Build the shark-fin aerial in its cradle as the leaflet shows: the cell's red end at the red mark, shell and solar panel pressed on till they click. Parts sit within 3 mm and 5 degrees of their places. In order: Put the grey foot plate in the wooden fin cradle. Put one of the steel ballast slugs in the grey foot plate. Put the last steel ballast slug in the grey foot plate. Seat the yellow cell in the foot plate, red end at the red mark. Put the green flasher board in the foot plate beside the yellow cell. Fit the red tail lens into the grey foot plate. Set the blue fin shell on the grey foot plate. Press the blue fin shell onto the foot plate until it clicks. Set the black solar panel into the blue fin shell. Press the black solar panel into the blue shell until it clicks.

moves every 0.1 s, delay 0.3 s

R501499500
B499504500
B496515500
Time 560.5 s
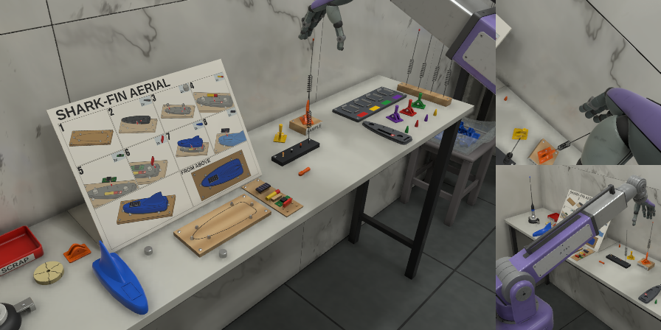C532 R548584534500600500427500568093t515490622i521603619m504605623r487605619l472601598e585543499

R500499498 B492530500
B488543500
B486552500
B484556500
B485555500
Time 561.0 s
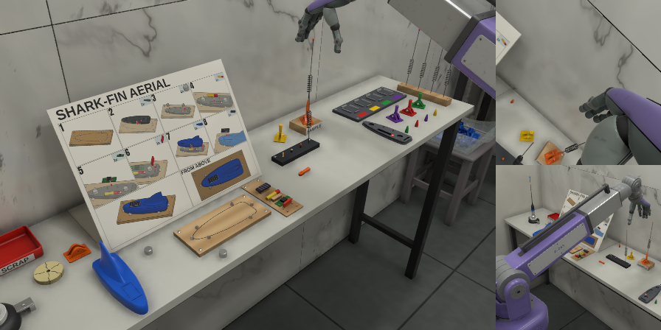C532 R543584524500600500427500568093t515490622i521603619m504605623r487605619l472601598e579543489

B486550500
B489540500
B492527500
B496513500
hold
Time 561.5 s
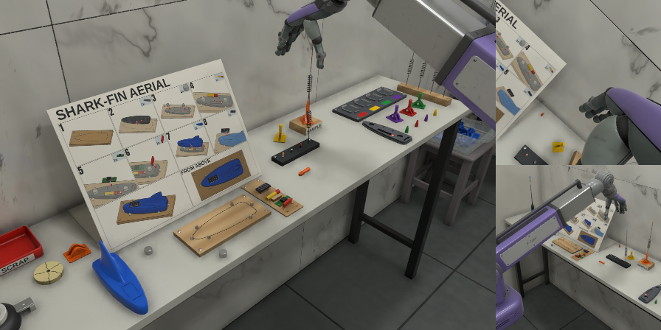C532 R529584499500600500427500568093t515490622i521603619m504605623r487605619l472601598e567543464

hold
hold
hold
hold
hold
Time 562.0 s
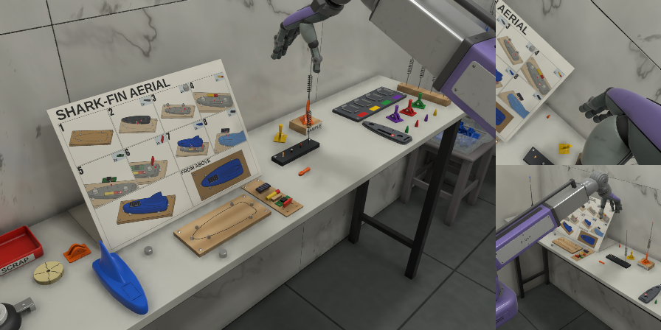C532 R528584496500600500427500568093t515490622i521603619m504605623r487605619l472601598e565543461

hold
Ri499500500m500496501r500499500
Ri497500500m500479500r500485503l500495503
Ri496500500m501449487r500456498l502473507
Ri496500500m502442471r503435474l506447497
Ri497500500m502457470r504444459l509441476
Rm501481479r503471466l507460470
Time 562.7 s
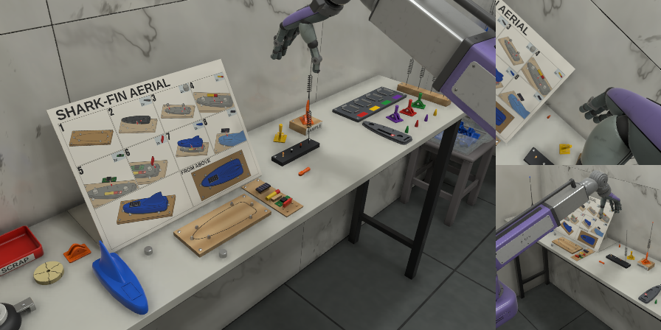C532 R528584496500600500427500568092t515490622i519603619m504592624r487597621l472599600e565543461

Rm501494491r502491479l504483476
Rm500496493r500498493l502496491
R502500500500501500500t500501500i500499500m500497494r500499495l502498493
R510503500500506500500t500505500i500496501m500498496
R521508501500512500500t500508500i499493502
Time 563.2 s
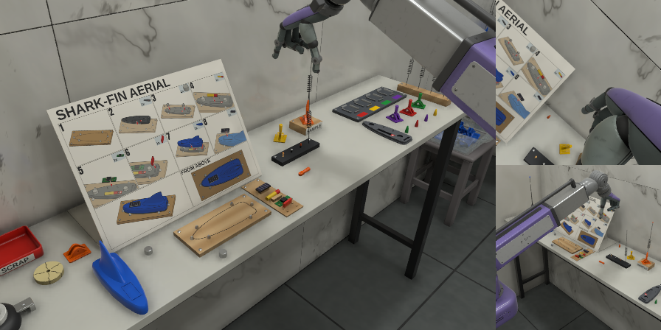C532 R528584496500600500427500568066t515490622i516603619m506539592r491532582l480534576e565543461

R537515502500518500500t500510500i499491503
R550520505500522500500t500510499i500490502
R556524509499525499500t500511494i500490496
R558526514499527499500t500511489i500492494l501500500
R557529521500529499500t500505494i500495492
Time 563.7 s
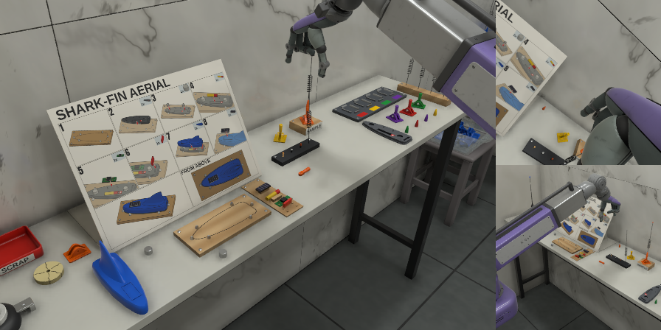C532 R539589497500600500442500581051t515499622i515595621m506536587r491532579l481533571e574549457

R553530527500530499500t500502496i500497494
R547531533500529499500t500502499i500499500r500499499
R544532539500529499500t500507497i500495501m500499497r500499497l501499498
R542533542500529499500t500501499i500499500m500500499r500500499l501500500
R540534542500529499500t500503500i501496498m500500499r500500498l501500499
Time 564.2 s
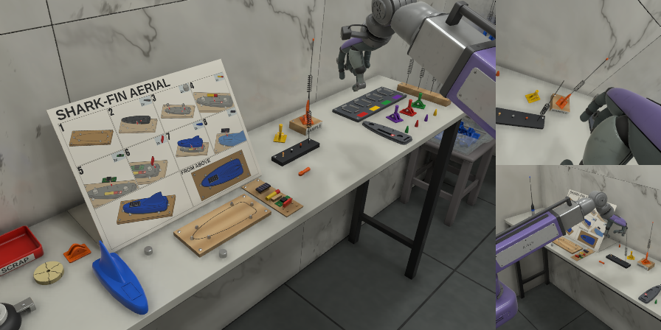C532 R567604506500600498487502599034t515511613i515584613m506536587r491532579l481533571e586561460

R540534541500529500500t500504500i501494498m500499496r501499496l501499497
R541534540500529500500t500506499i501492498l502499496
R541532538500527499500t499496499i499504499m500501502r500500502l500501502
R540530537500526499500t500494499i499507499r499501503l500501502
R533527530500523500500
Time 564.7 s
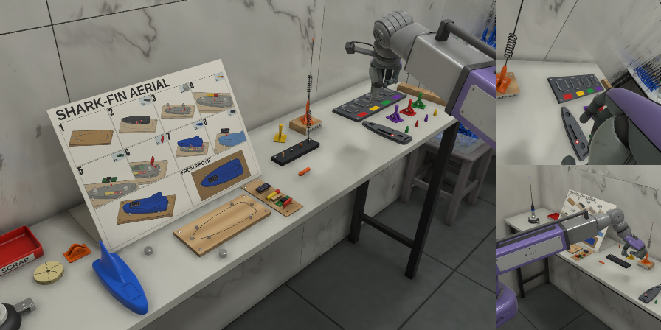C532 R588621527498600497537503593025t515517612i516578613m506535583r492531575l482532568e592575480

R524522522500518500500l500500502
R513513512500510499500t500499500
hold
hold
hold
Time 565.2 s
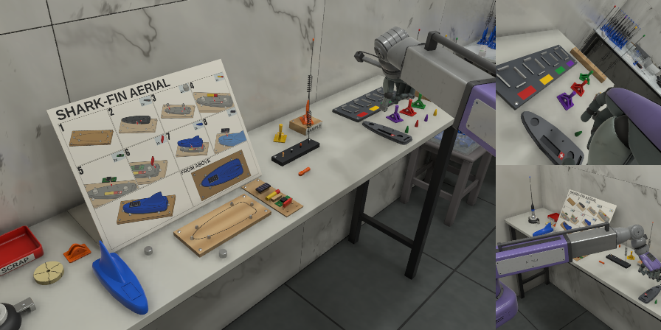C532 R604635542497600497569504572033t515512611i515583612m506537587r491531578l482532570e596585497

hold
hold
R501498499
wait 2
R500499500
hold
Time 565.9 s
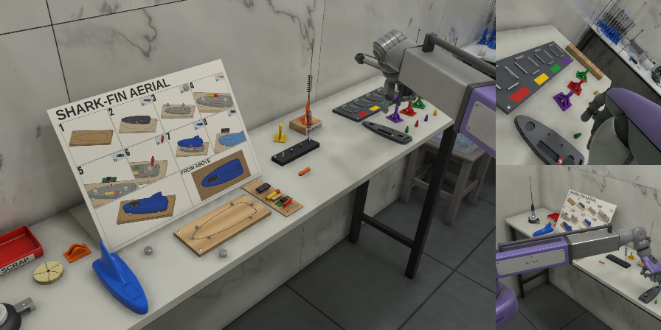C532 R604635542498600498570503571033t515512611i515583612m506537587r491532578l481532570e596585497

hold
R501510500500502500500
R502522500500504500500
R502530501500504500500
R501531501500503501500
R501525501500502501500
R501515500500501500500
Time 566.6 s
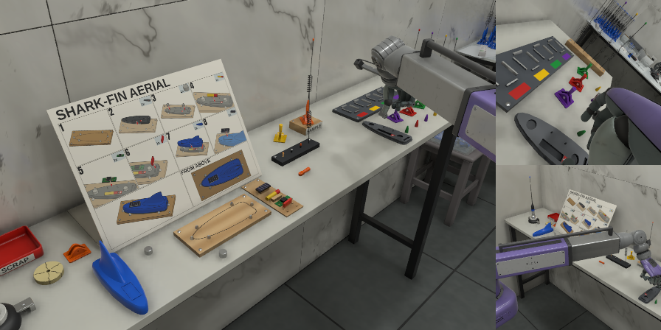C532 R605643543498600498573503569033t515512611i515583612m506537587r491532578l481532570e596592498

R501506499
R500502499
hold
hold
hold
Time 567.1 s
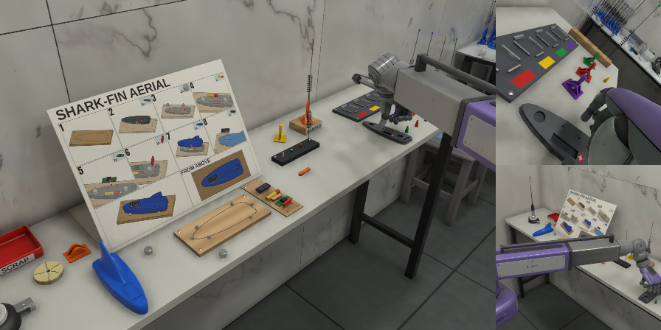C532 R605651543498600498574504567033t515512611i515583612m506537587r491532578l481532570e596598499

R500501499
R500504499
R500506499
R500506499
R500506499
R501506500
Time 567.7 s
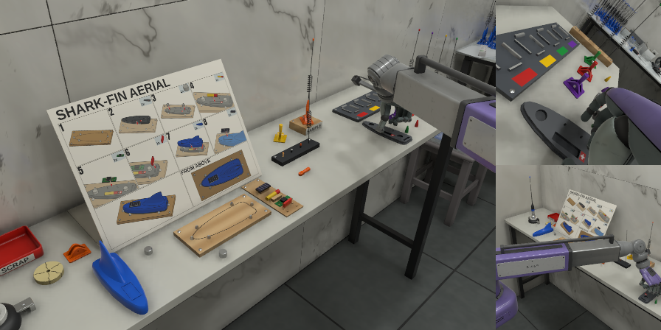C532 R605652543498600498574504567033t515512611i515583612m506537587r491532578l481532570e595600499

R501505500
R501503500
R500501499
hold
hold
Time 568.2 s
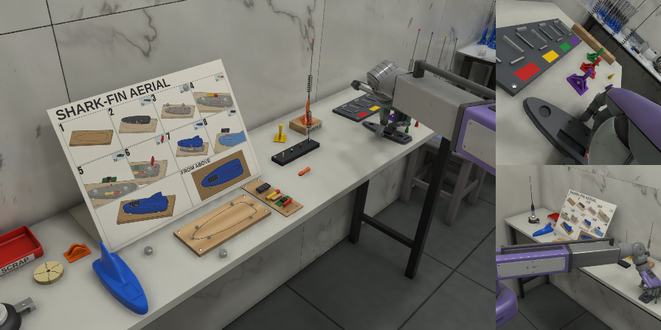C532 R605655543498600498574503567033t515512611i515583611m506537587r491532578l481532570e596602499

hold
R500502500t501504496i501496495
R500503500t501506496i501495494
R500504499t501505496i501495495
R501503499t501504498i501495498
Rt501505498i501496499
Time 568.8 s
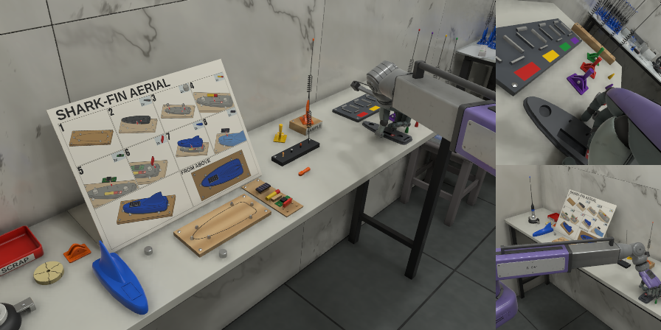C532 R605656543498600498574503567028t516515608i516580608m506537587r491532578l481532570e595603499

Rt500503499i500498500
Ri500497499l501500500
Rt499505499i500494498m500498496r501499496l501500497
Rt500507499i501492498l502499496
Rm500498496r500499496
Rm501498496r500499496l502500496
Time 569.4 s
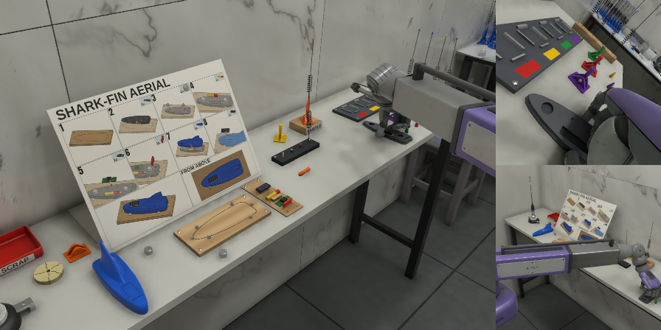C532 R605657543498600498574503567023t516519606i516578605m506536586r491531578l482532569e596604499

R500498500m501498496r500499496l502500496
R500494500m500499496r500499496
R497488496501497500500t500508498m500499496r500499496l501499496
R491482490501493500500m500499496r500499496l500499496
R481479479500488500500m500499496r500499496
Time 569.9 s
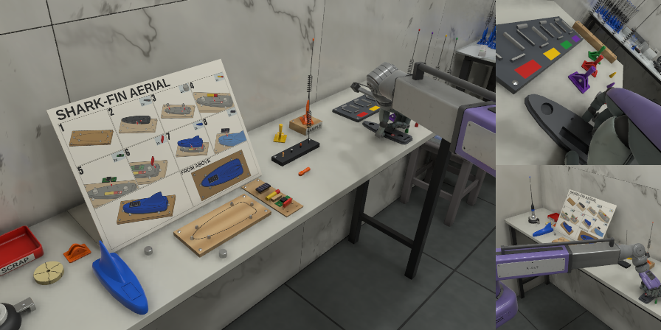C532 R605656543497600497574504567021t516518607i517577605m507533579r492530572l484531563e596603499

R468481467499484500500m500499496r500499496l500500498
R458484457500482500500m500500496r500500496
R454488452500482500500
R453492452500481501500m500500497r500500497l500501499
R451495452499480501500
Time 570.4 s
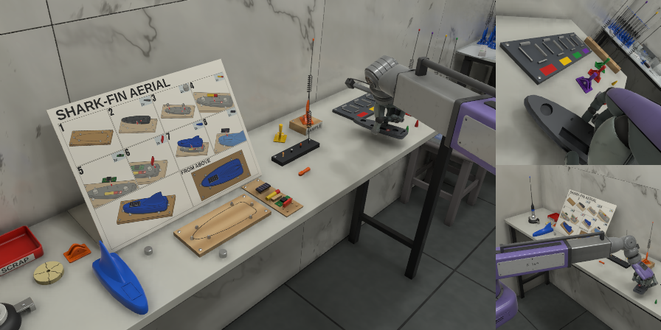C532 R592647531498600497558503582021t516518607i517577605m507532573r492528567l483530558e590596484

R450497452499480501500
R450499452499480501500t501508498r500500498
R450500453499480501500
R449500454499480500500
R448500454499480500500
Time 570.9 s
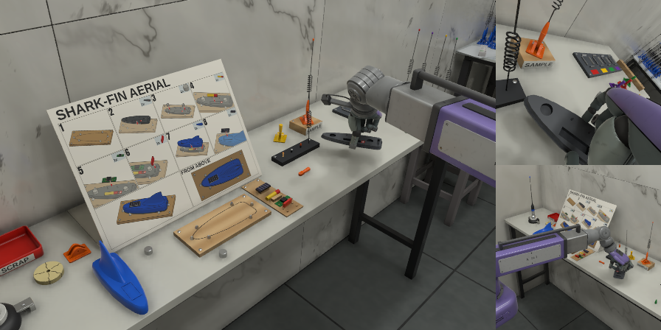C532 R567645506499600497526503596021t516518607i517577605m507532570r492528565l483531557e577594459

R448500455500481501500
R448500455499481501500
R447500455499481501500
R448500456499481501500
R447501456499481501500
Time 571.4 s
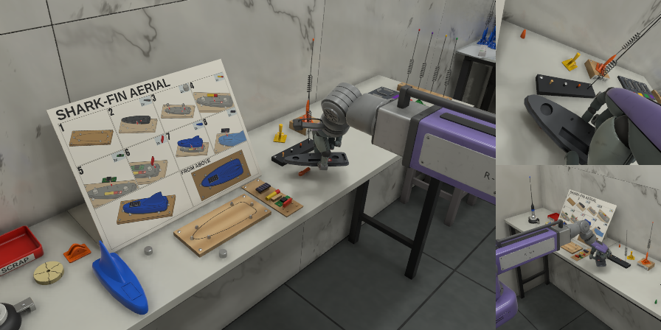C532 R541645483501600497492503600021t516518607i517577605m507532570r492528564l483531557e563594439

R447501457499480501500
R447501457499480501500
R447501456499480501500
R448499457499481501500
R453500461499483501500
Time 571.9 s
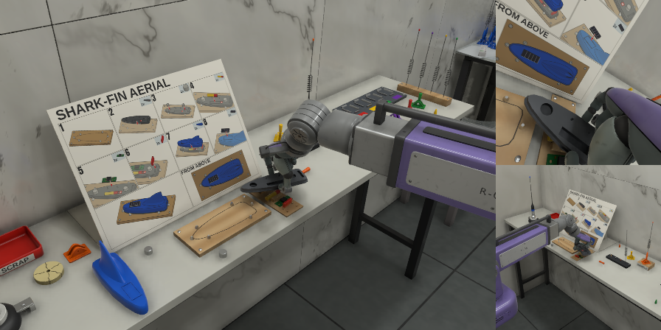C532 R513646460503600497459504591021t516518607i517577605m507532570r492528564l483531557e548594424

R461504469499485500500
R475509480499489500500
R488512491499494501500
R497510497499497501500
R501505500
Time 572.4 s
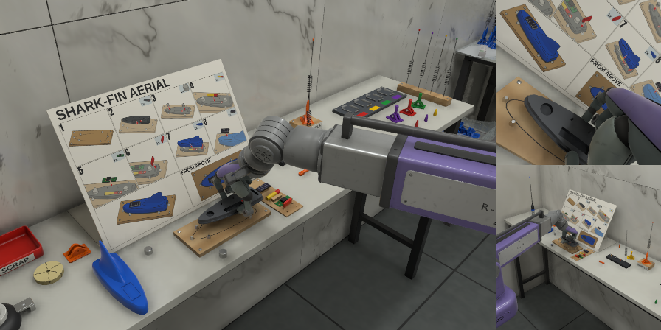C532 R492648443504600497436505576021t516518607i517577605m507532570r492528564l483531557e533596414

Rt501507498i501494499
R501499501t500504498i500496500m500501500
Rt500496500i500501502m499504517r499503514l499501514
Rt500498500i500499502
Rt500501500i500497501
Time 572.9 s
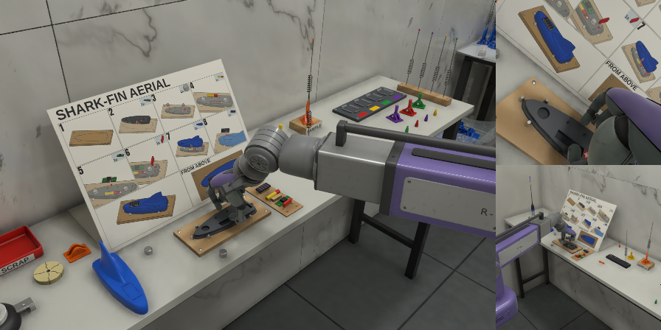C532 R491651442504600496433505574008t517527604i518569603m507532570r492528564l483531557e533598414

Rm500502504
Rt500505500i500495500
Rt501504500i501495500
Ri501495499
Ri501495499
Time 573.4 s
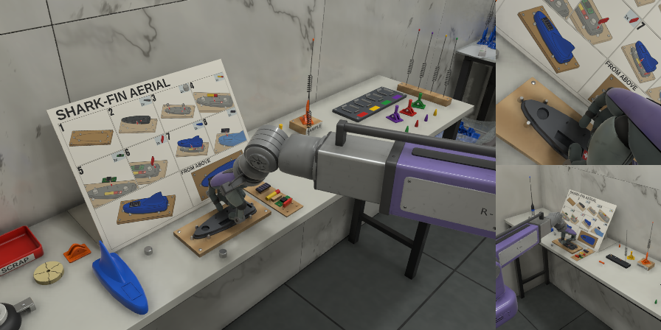C532 R491651442503600496433505575008t517528604i518566605m506536586r491531578l482532570e533598414

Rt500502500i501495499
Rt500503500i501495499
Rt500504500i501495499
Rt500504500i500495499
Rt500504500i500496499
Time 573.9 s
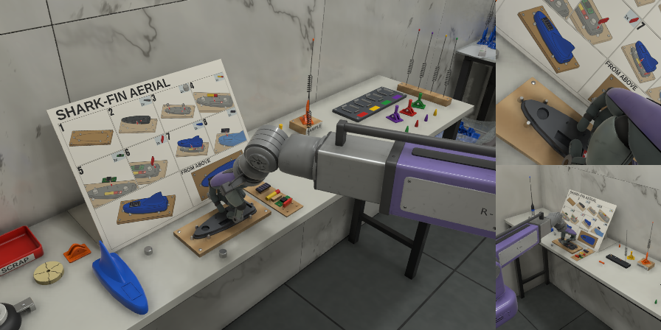C532 R491651442503600496433505575000t518532604i519558604m506536587r491531578l482532570e533598414

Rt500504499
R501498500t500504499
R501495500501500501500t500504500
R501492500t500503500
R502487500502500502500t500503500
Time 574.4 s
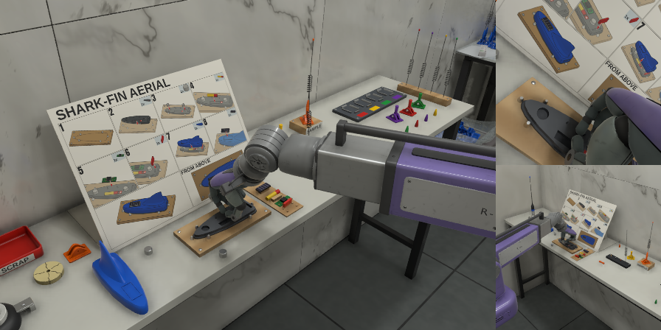C532 R491651442504600496434505575000t518539604i520553603m506536587r491531578l482532570e533598414

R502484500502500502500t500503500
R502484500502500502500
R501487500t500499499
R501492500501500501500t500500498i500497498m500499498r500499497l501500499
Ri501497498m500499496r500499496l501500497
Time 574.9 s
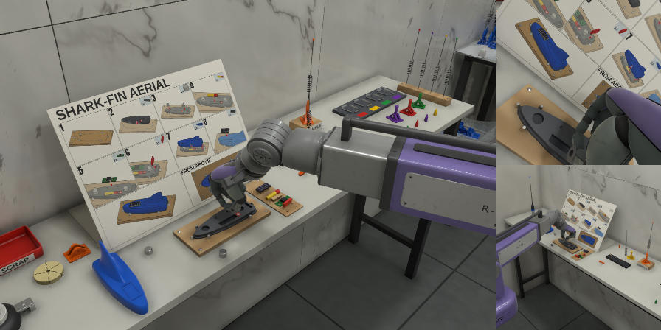C532 R491645442501600499433501575000t517542605i520554603m506536587r491532578l482532570e535594413

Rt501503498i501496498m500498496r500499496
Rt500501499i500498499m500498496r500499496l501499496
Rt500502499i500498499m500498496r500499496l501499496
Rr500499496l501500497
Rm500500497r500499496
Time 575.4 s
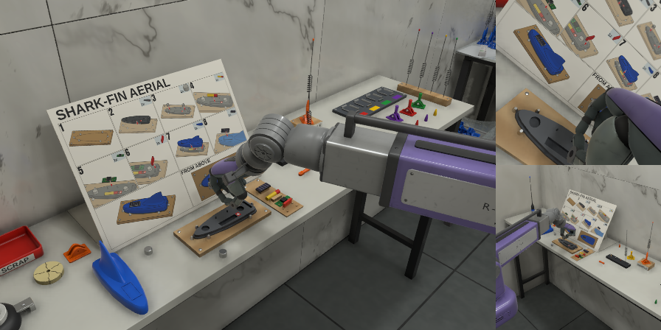C532 R491643442500600500433500575000t518541604i520552602m506534582r492530575l482531567e535593413

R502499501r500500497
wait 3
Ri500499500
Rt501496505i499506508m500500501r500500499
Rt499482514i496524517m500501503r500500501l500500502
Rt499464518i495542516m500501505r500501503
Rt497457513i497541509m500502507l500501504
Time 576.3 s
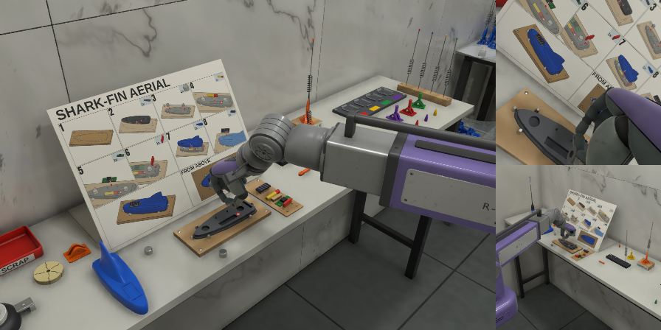C532 R491643442500600500433500575000t517540604i520552603m506534578r492530571l483531563e535593413

Rt499468505i499529500m500502506r500501503l499502504
Rt501483500r499501503l499501504
Rt502492499r499501503
Rt499497500
R499499499t498502500i500498501r500500502l501500503
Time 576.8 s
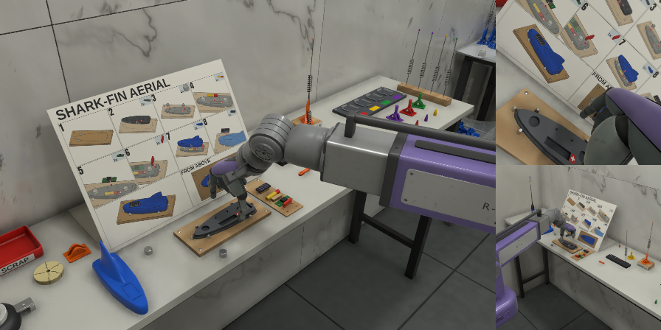C532 R491643442500600500433500575058t516495623i515600619m506536586r492531575l482532567e535593413

R492499495500502500500t498507500i500495502
R484500490500504500500t499510500i500492503
R474500484500507500500t500511500i500490503
R467499479500509500500t500511500i500490502
R461499475500510500500t500511500i500489502
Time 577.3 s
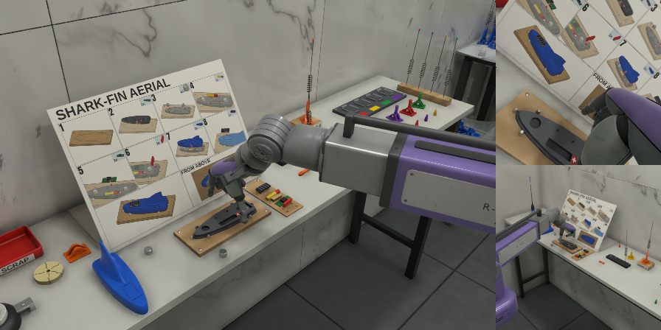C532 R489643441500600500435500576057t515495622i515599620m506536587r491532579l482532570e532593411

R458499473500510501500t500510500i500489501
R457500473500510501500t500507500i500491501
R459500475500510500500t500506500i500491500
R463499477500509500500t500504500i500490500
R469499481500507501500t500505500i500491500
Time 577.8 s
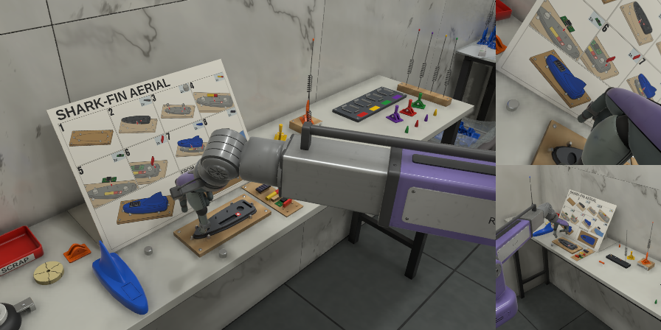C532 R470644429500600500448500585033t515511622i515583623m506536587r491532579l482532571e509593399

R479503487499506501500t500506500i500496500
R488507492499504500500t500508500i500496500
R496508497500502500500t500507500
R500507499t500499499i500495499r500500499
Rt500504498i500491499m500499498r500499497l501500498
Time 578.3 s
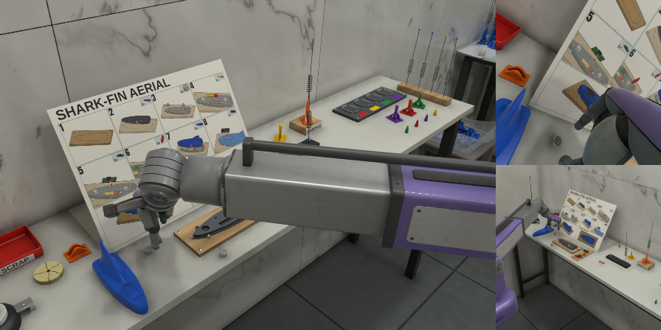C532 R454645420500600500461500592019t515519622i515572623m506536587r491532579l482532571e492595391

Rt500503500i499500500m500501500r500500499l500501500
R501499500m500501500l500500501
Rm500501501
Ri500502500
R501500500
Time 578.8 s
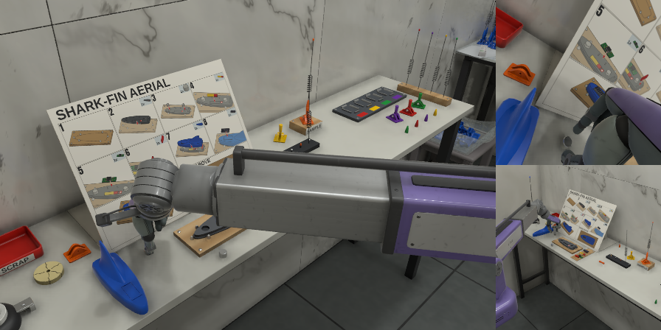C532 R453648419500600500461500592010t515525622i515566623m506536586r491531578l482532570e492596390

R501502500
R501504500
R501504501
R501505501
R501506500
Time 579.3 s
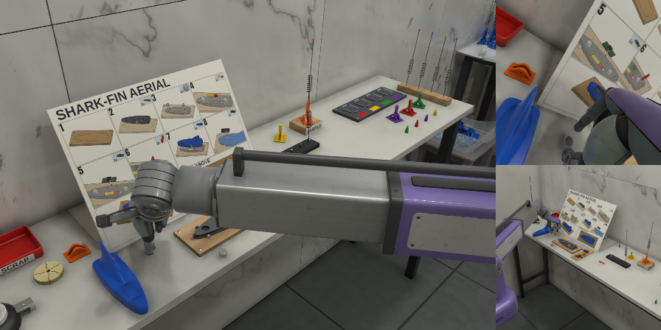C532 R453649419500600500461500592011t515526622i515569623m506537587r491532578l481532571e492597390

R501506500
R501505500
hold
hold
Rt500502500i500499500
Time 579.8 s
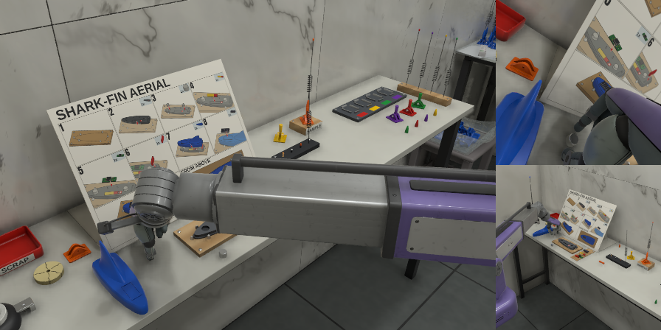C532 R453652419500600500461500592011t515526622i515569623m506537587r491532578l481532571e492600390

Rt500505500i501495500
Rt500506500
Rt500506500i501495500
Rt500505499i500495499
Rt500505500i500495499
Rt500502500i500499500
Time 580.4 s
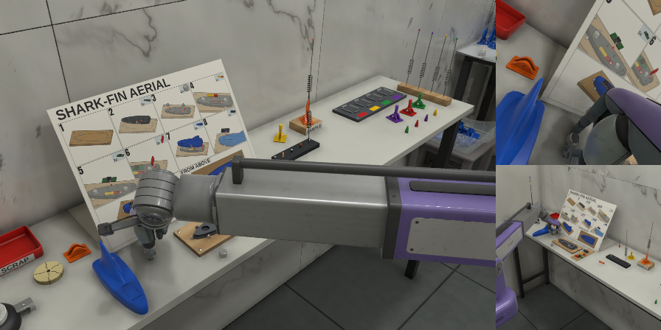C532 R453652419500600500461500592003t515532622i516564623m506537587r491532578l481532571e492601390

Rt500504498i500497499m500499499r500499499l501500499
Rt501510496i502490498m500498496r500499496l501500497
Rt501514494i502485496l502499496
Rm500498496r500499496l502499496
Rt501514495i502485496m500498496r500499496l502500496
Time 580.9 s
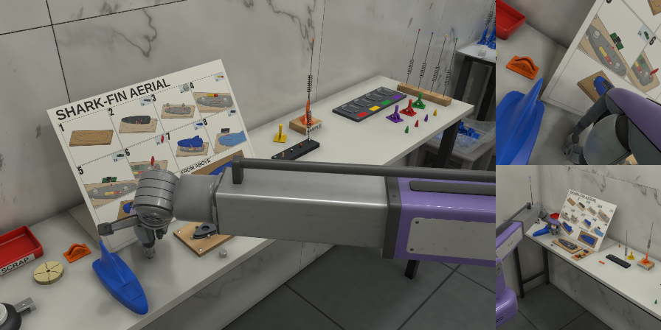C532 R453653419500600500461500592000t515535622i516562622m506536585r491531577l482532569e492601390

Rm500498496r500499496l502500496
Rm500499496r500499496l501499496
Rm500499496r500499496l501499496
Rt502515494i502487496m500499496r500499496l500500496
R502497500m500499496r500499496
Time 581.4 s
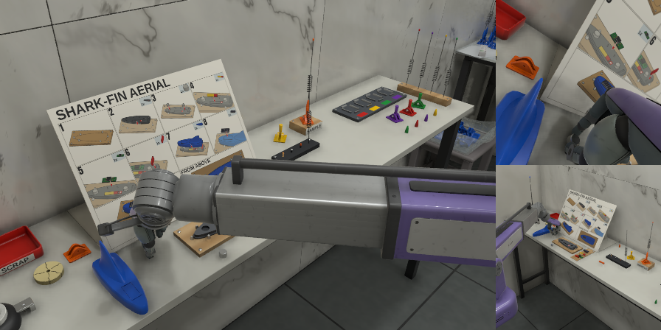C532 R453653419500600500461500592000t515534622i516559622m506533579r492530572l484531563e492601390

R502491500t502516494m501499496r500499496
R506485503m501500496r500500496l500501498
R519480510
R534480517
R548486524t502515495m500500498r500500497
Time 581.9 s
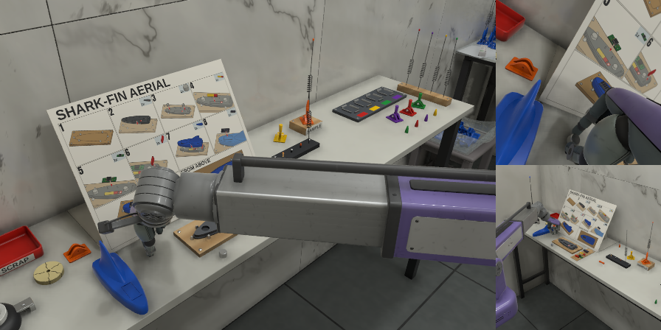C532 R454650419500600500461500592000t515535622i516560622m507532573r492528567l483531558e493598390

R553493526
R549497524
R535500517
R519506510
R508509505
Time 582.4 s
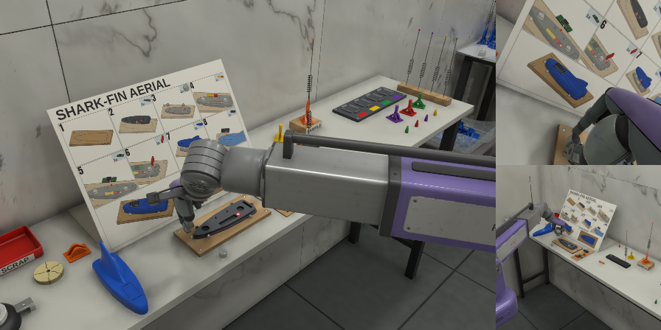C532 R476644430500600500461500592000t515535622i516561622m507532570r492529565l483531556e514594399

R501506501
hold
hold
R501500499
R501500498
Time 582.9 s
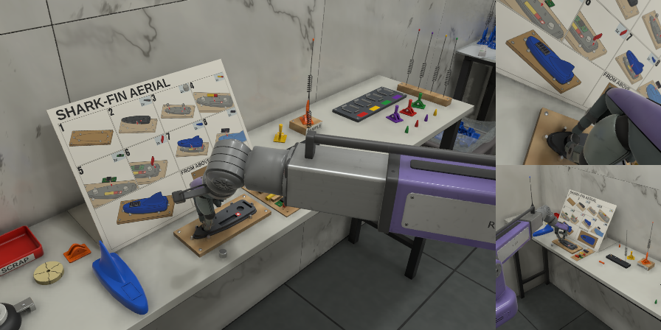C532 R480647433500600500461500592000t515535622i516561622m507532570r492529564l483531556e518596401

R501501498
R501501499
R501501500
R501501500t502511496i502489497
Rt501504499i501496499r500500499
Rt500499500i500501500r500500501
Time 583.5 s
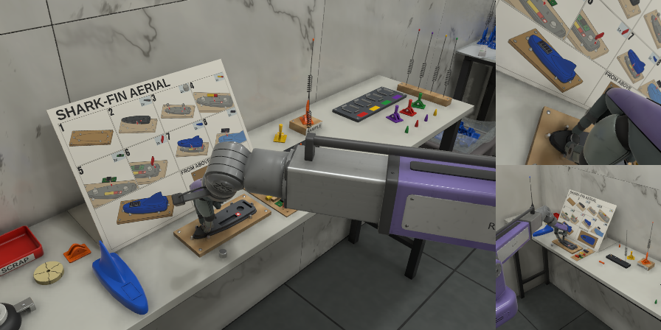C532 R480648432500600500461500592000t515535622i516561622m507532570r492529564l483531556e518597400

Rr499500500
Rt500499500r500500499
Rt500498500i499500500r500500499
Rt500496500i499502500m500500501r501500500
Rt500491500i499507501m500500505r500500503l500500502
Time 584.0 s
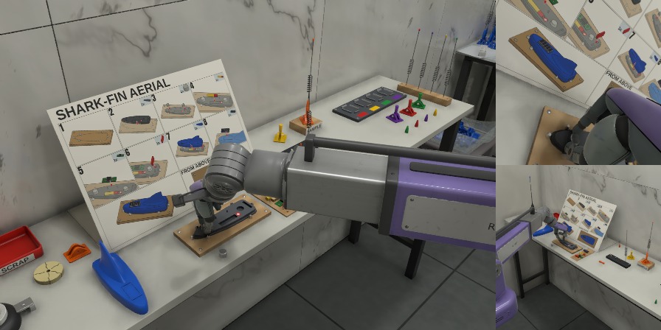C532 R480648432500600500461500592000t515534622i516563622m507532570r492529565l483531556e518597400

Rt500490500i499508501m499502511r500499505l500500508
Rt501493500i500506500m499502508r499502508l499500510
Rt500498500i500502500r499502507l499500505
Rm500501503r500501504l500500505
Rm500501503r500501503l500500505
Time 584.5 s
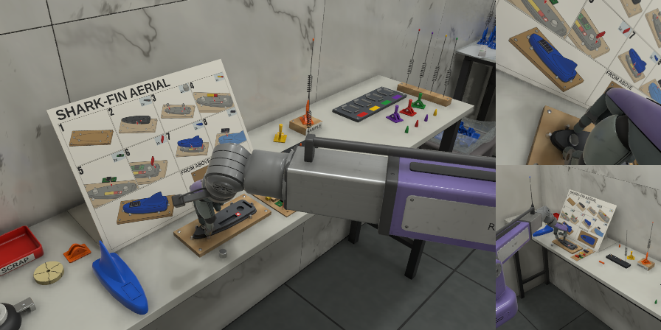C532 R480648432500600500461500592011t515525622i515570623m507533578r492528569l483531561e518597400

Rm500501503r500501503l500501506
Rm500501503l500501502
Rm500501503r500501501l500501502
Rm500501503
Rm499501503
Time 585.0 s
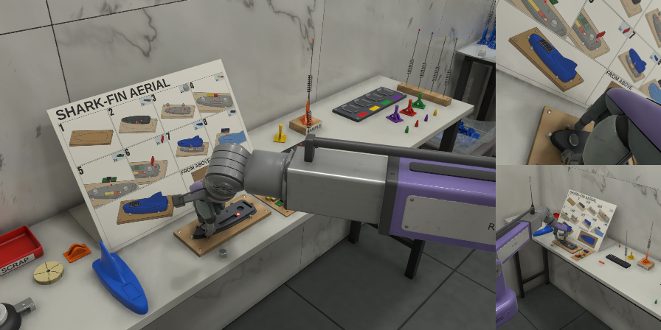C532 R480648432500600500461500592013t515524622i515571623m507535584r492531577l482532569e518597400

R501496500
R501492500
R503488498500502500500t500502500i500499500
R505487495500505500500t501506498i501494499m500500498r500499498l501500499
R511490485500511500500t500501500i500499500m501500500r499500500l500500501
R519496473500517500500t500503500i500497500l500501500
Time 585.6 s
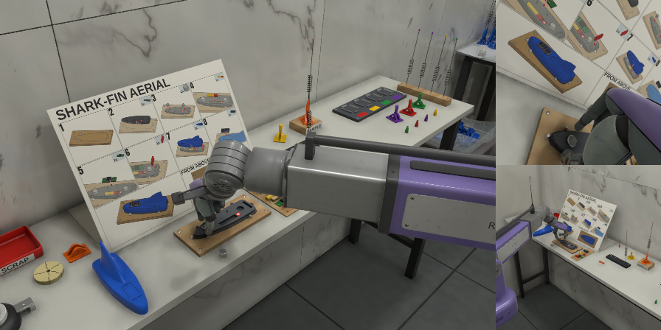C532 R480646432500600500462500593013t515525622i515570623m506536587r492532578l482532570e518595400

R523501468500520500500t501507499i501493499m500499498r500499497l501500498
R521505471500518500500t500499500i500501500m499500500r501500500l501501501
R514509480500514500500
R507511490500508500500t499495501m500501501r500500501
R503510497l500500501
